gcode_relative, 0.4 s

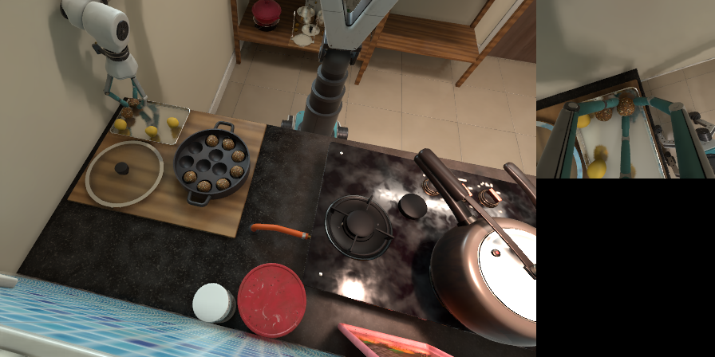R 322 -679 40, -2 -21 -98, -61 78 -15, 31, tips 0 -21 200, 20 11 200, -18 10 199. Base. Camera 909 -160 759, -46 -4 -89, -13 99 2

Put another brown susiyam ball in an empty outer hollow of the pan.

G91 G1 X0.5 Y2.3 Z12.5 A0.0 B0.0 C0.0 S15.0
M100 (index) 0.3 1.1 0.0
